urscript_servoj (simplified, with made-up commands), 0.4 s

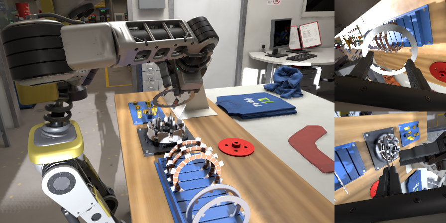R joints 54 113 -49 121 148 -74 16, 284 -311 264, 12 70 -71, 13 69 71, 1. L joints 89 -4 -79 94 -88 57 -127, 298 -244 246, -13 -69 -71, 65 48 -59, 66. Torso joints 434. Base. Camera -13 -915 468, 37 85 -37, 91 -41 -2
right: servoj([0.9394, 1.9787, -0.8480, 2.1152, 2.5897, -1.2875, 0.2847])
right: rq_move(252)
left: servoj([1.5545, -0.0678, -1.3718, 1.6484, -1.5348, 0.9908, -2.2093])
left: rq_move(102)
set_torso([0.434])
set_base([0.000, 0.000, 0.0000])

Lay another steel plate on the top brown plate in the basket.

right: servoj([0.9396, 1.9794, -0.8482, 2.1148, 2.5903, -1.2881, 0.2837])
right: rq_move(255)
left: servoj([1.5348, -0.1141, -1.4089, 1.6172, -1.5783, 0.9569, -2.1867])
